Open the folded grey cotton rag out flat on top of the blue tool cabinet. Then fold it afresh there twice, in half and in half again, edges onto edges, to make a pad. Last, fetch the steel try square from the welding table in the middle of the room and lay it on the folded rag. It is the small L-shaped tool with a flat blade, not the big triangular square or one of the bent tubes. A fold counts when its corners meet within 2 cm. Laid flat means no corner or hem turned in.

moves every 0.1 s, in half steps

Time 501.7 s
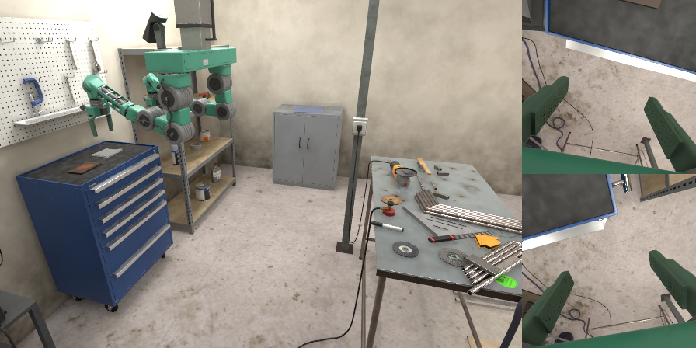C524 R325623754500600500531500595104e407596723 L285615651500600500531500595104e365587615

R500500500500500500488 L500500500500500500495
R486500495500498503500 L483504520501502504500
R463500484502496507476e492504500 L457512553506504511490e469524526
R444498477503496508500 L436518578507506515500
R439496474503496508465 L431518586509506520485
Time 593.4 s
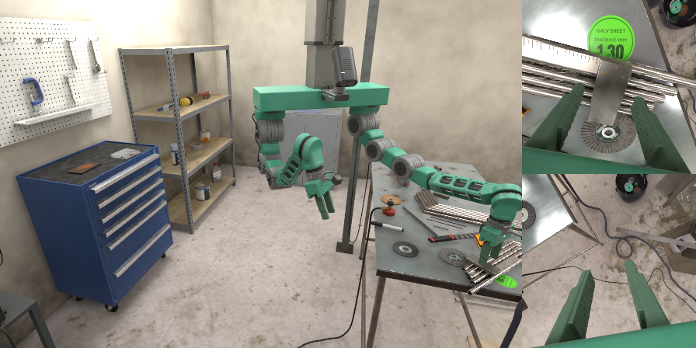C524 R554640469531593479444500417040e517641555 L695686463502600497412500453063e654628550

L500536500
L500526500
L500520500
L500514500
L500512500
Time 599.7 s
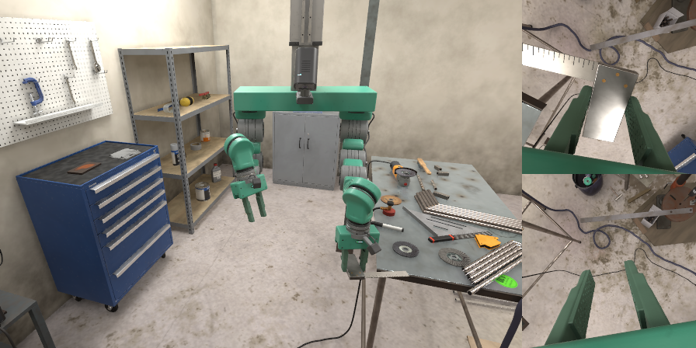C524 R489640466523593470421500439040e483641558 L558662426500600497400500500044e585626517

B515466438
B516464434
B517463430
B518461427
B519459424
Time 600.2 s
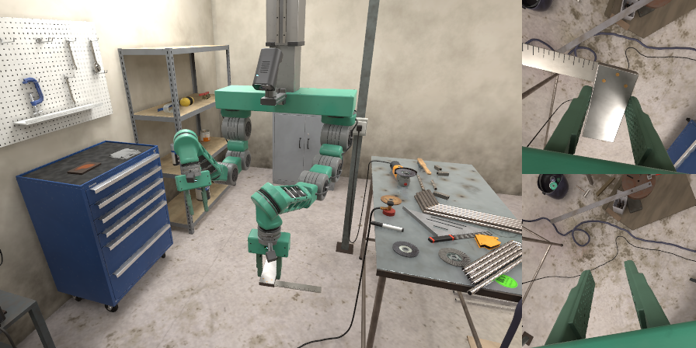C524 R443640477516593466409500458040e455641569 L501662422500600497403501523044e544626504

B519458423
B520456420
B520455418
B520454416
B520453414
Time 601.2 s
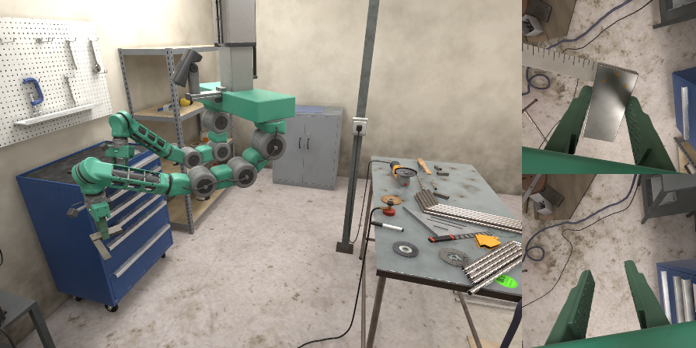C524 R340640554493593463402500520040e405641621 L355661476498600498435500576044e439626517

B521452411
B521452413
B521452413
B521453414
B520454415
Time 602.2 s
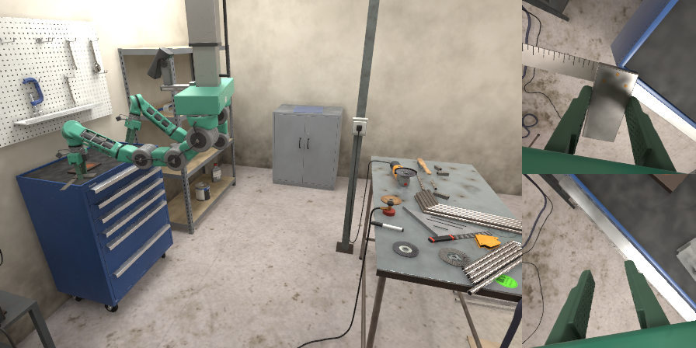C524 R304640682472593475434500575040e395641693 L269662611497600499494501600044e361626589

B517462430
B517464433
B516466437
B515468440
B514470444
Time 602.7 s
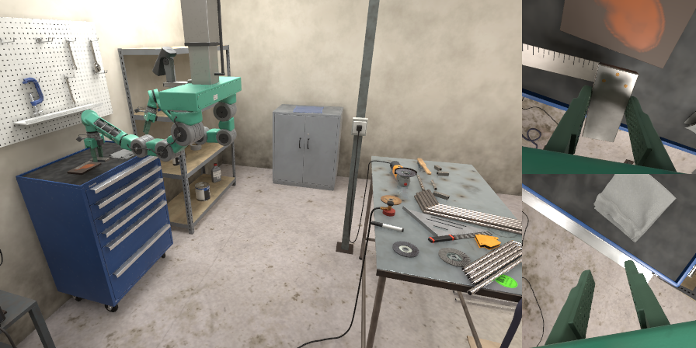C524 R312640731466593482454500589040e403641721 L261662671497600500518500598044e346626628

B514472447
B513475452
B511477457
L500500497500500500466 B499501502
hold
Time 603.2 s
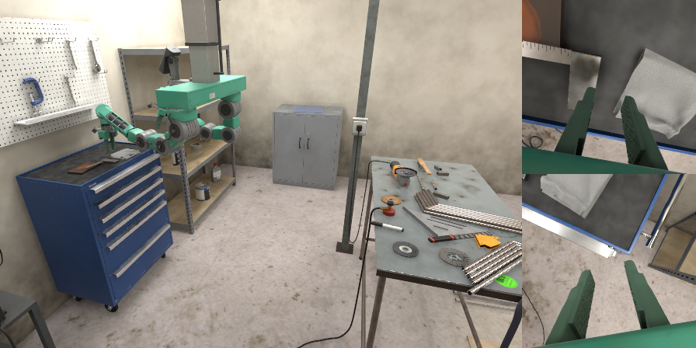C524 R319639754465593487463499593040e411641736 L263661699497600501528500596034e341626651

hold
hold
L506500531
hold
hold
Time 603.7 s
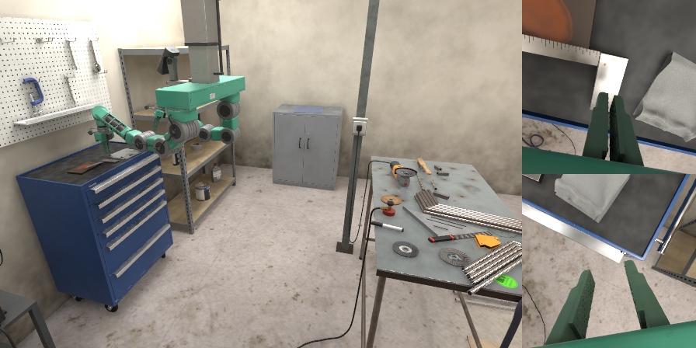C524 R318641749465593486462500592040e410641733 L262661693496600500527501596001e342626647

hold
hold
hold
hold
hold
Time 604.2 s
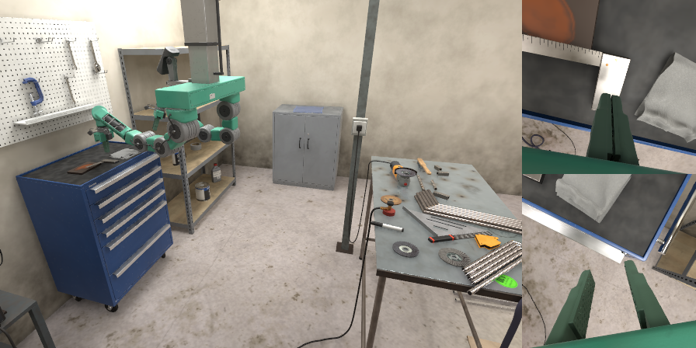C524 R318640749465593486462500592040e409641733 L262661693496600500527501596000e342626646

hold
hold
hold
L499506501496498501521
L499512501492498503540
L499516504490498502540
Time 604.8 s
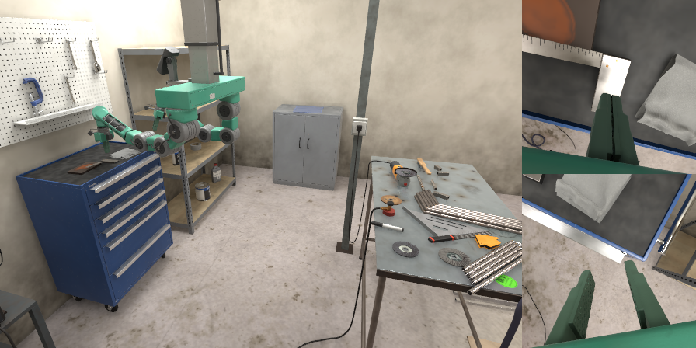C524 R318640749465593486462500592040e409641733 L261662693496600498526503597000e342626647

L499516504490496502540
L497518503489496503540
L497516503490498504540
L500510503494498503540
L500502500499498501540
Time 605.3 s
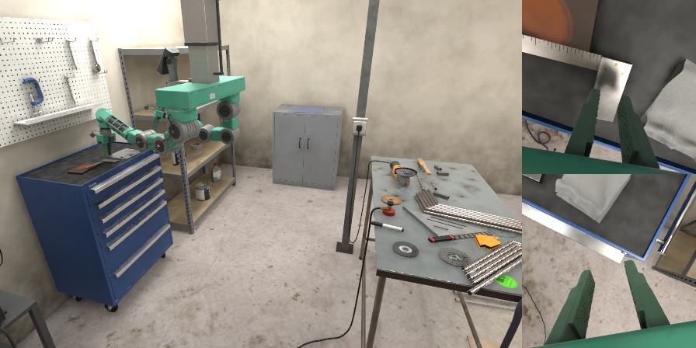C524 R318640749465593486462500592040e409641733 L261666694494599490523512597029e342625650

L499500499500500500534
hold
hold
hold
L500510500
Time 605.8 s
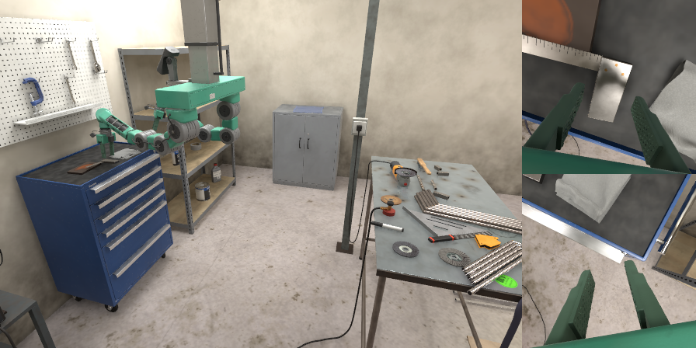C524 R318640749465593486462500592040e409641733 L261666694494599490523512597063e342625650

L499522499
L500528497
L499526496500500500497
L497520497
L497518497500500500496
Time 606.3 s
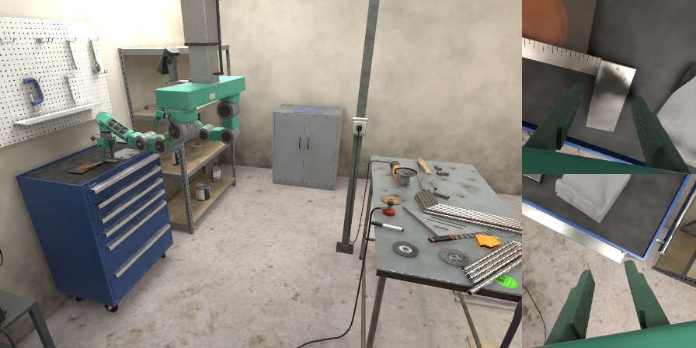C524 R318640749465593486462500592040e409641733 L261671693494599490523512597063e342628649

L499516499
L500516500
L500510500
hold
hold
L500500500500500500482
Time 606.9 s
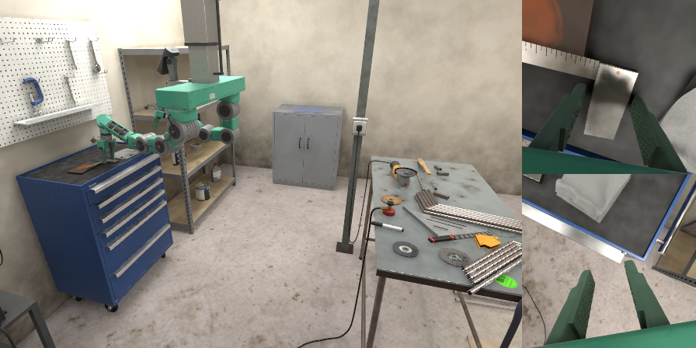C524 R318640749465593486462500592040e409641733 L260675693494599490523512597059e342629649

hold
L500502500
hold
hold
hold
hold
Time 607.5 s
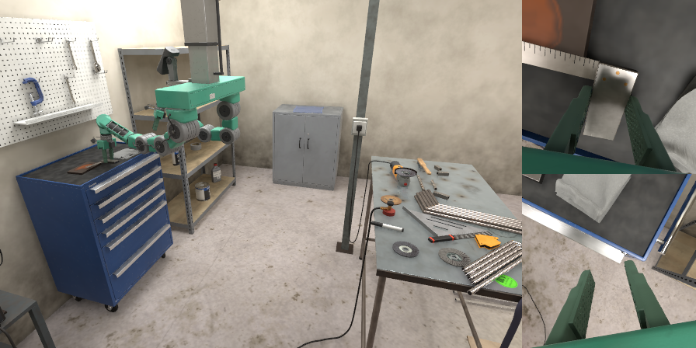C524 R318640749465593486462500592040e409641733 L260675693494599490523512597044e342629649

hold
L500500500500500500490
L500502500500500500490
L500504500500500500490
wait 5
L500500500
L500494500
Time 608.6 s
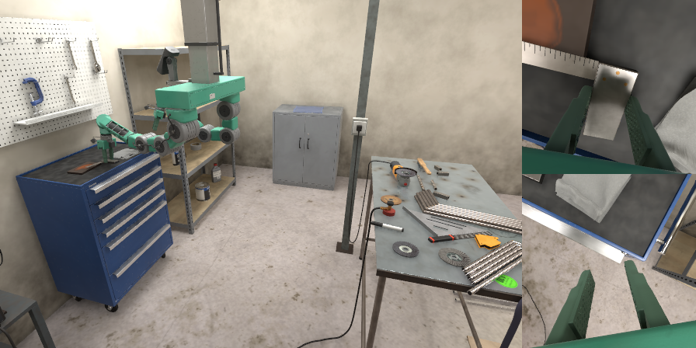C524 R318640749465593486462500592040e409641733 L260675693494599489523512597044e342629649

L500488500
L500482500
L497480500
L499480501503500500500
L501476501507502498500
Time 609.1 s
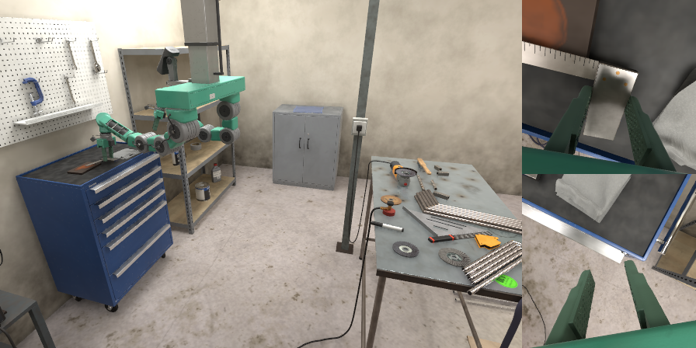C524 R318640749465593486462500592040e409641733 L261672693494599490523511597044e342628649

L506472500511504497500
L506472500514504497500
L504474499514504497500
L503482500510502496500
hold
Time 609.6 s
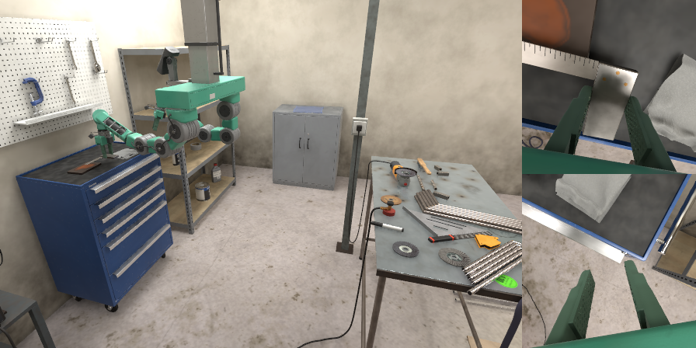C524 R318640749465593486462500592040e409641733 L262666693496600501526500596044e342629646

hold
hold
hold
B501497495
B504490481
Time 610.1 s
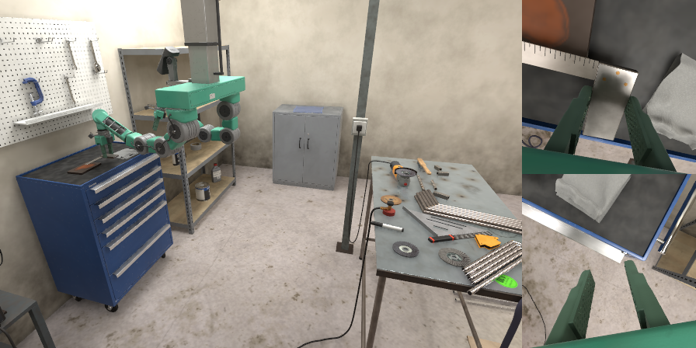C524 R318641749465593486462500593040e410641733 L262666694497600501527500596044e342629647

B507481463
B509474450
B509472448
B508477457
B505488474
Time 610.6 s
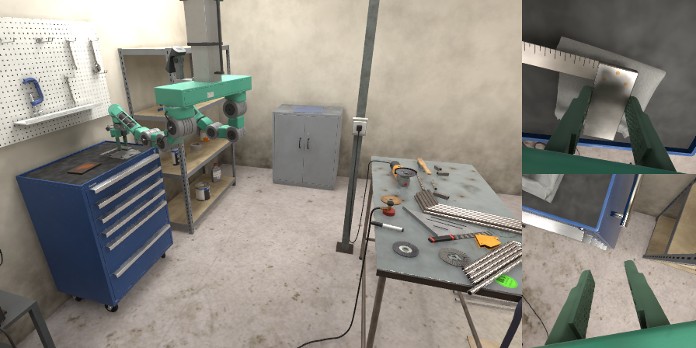C524 R335640779463593492478500597040e422641748 L271666734497600502542500591044e341629673

hold
hold
hold
hold
hold
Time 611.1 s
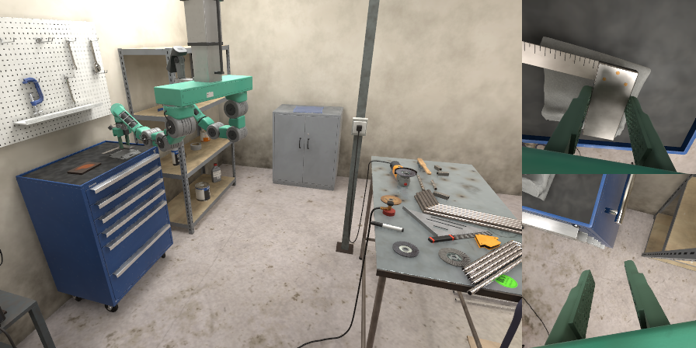C524 R336641780463593492479500598040e423641748 L271666735497600502543500590044e341629675

hold
hold
L500516503
L500532506
L501538504
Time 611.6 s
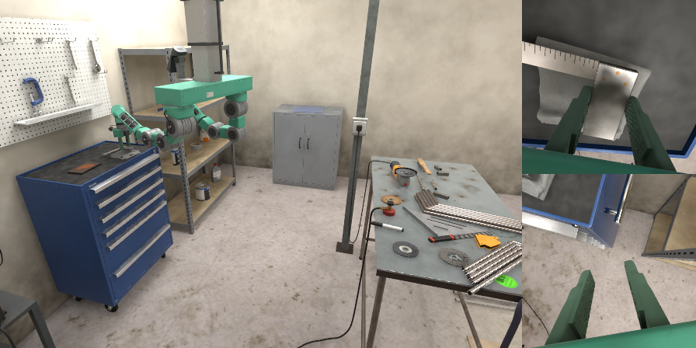C524 R336640780463593492479500598040e423641748 L271669736497600502543500590044e342630675

L501524501
L500512500
hold
hold
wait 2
L499502501
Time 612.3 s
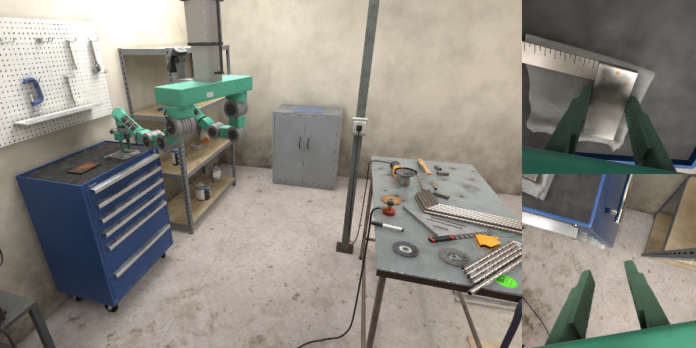C524 R336640780463593492479500598040e423641748 L271673736497600502543500590044e342632675

L499506501
L500508500
L500508500
L500510500
L500510500
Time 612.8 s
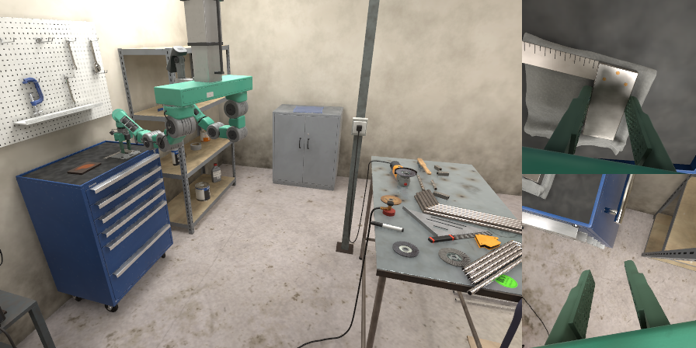C524 R336640780463593492479500598040e423641748 L271675736497600502543500590044e342633675

L500498500
L501498499
hold
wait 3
L500498500499502501514
L500496500499502501518
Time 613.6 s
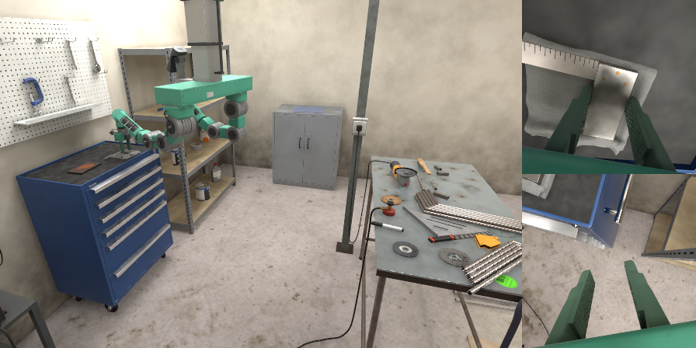C524 R336640780463593492479500598040e423641748 L271675736497600502543500590044e342633675

L500492500
L500490500
hold
L501494499499500499509
L501468499
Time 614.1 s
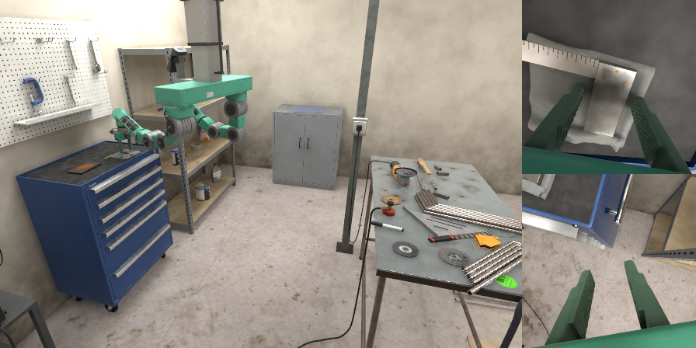C524 R336640780463593492479500598040e423641748 L271673736497600501544501590064e342632675

L501436499
L508418494
L522420485500500500504
L541424475
L554428466500500500503
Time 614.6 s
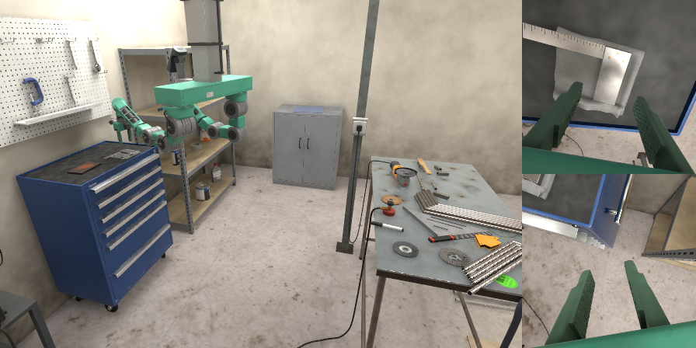C524 R336640780463593492479500598040e423641748 L275655733496600501544501590068e343627674

L559432462
L556442462
L549450466
L529470478
L513488490
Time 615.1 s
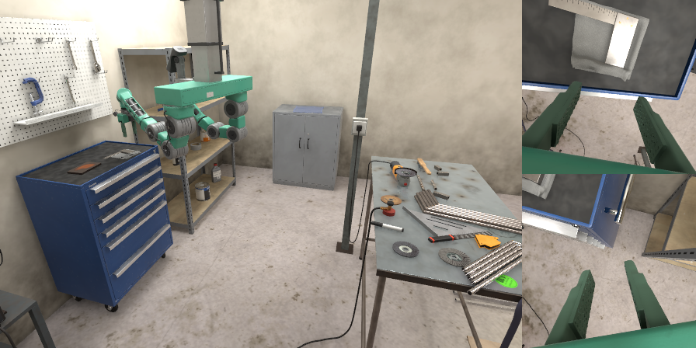C524 R336640780463593492479500598040e423641748 L288641726496600502544500590071e354618667

hold
hold
hold
hold
hold
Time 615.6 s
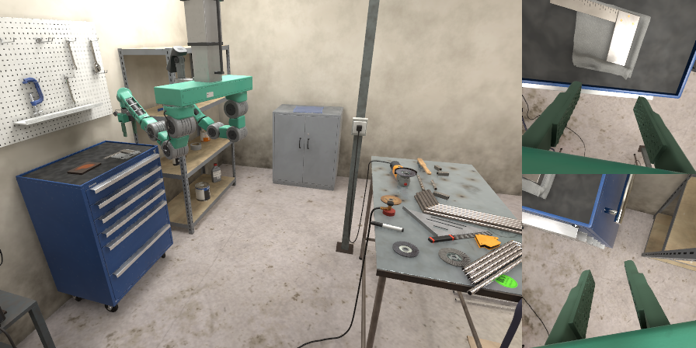C524 R336640780463593492479500598040e423641748 L288641725496600501544501590071e354617666

hold
hold
hold
hold
hold
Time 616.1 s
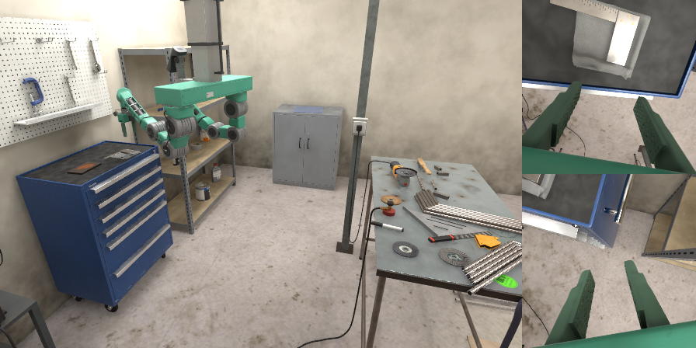C524 R336640780463593492479500598040e423641748 L288641725496600501544501590071e354617666

done
